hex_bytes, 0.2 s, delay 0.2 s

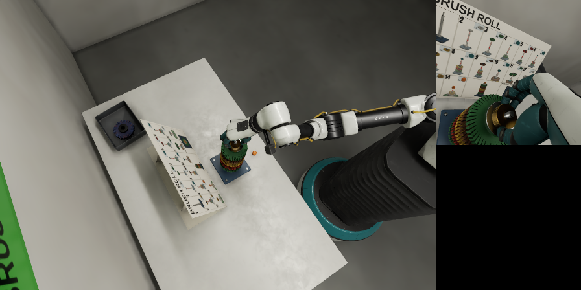R 86 874 351, 0 100 0, -100 0 1, 32, tips 11 24 124, 24 69 125, 6 71 124, -10 43 56, -22 42 51. Base. Camera 1145, 2 93 37, 100 -2 0

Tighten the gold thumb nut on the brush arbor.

7F07FB73C80480081388180D7A07FD80385A8027FE8588048017F281A7FE7FA814800800800
